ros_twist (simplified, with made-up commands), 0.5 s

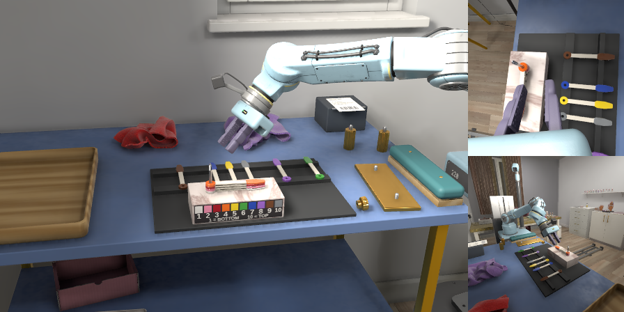R 808 72 136, 65 18 -74, 26 -97 0, 29. Camera 960 1059 547, -16 -90 -41, -99 17 1

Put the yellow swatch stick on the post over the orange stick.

twist: {linear: {x: -0.025, y: -0.053, z: -0.064}, angular: {x: -0.02, y: 0.00, z: 0.67}}
gripper: {position: 0.029}
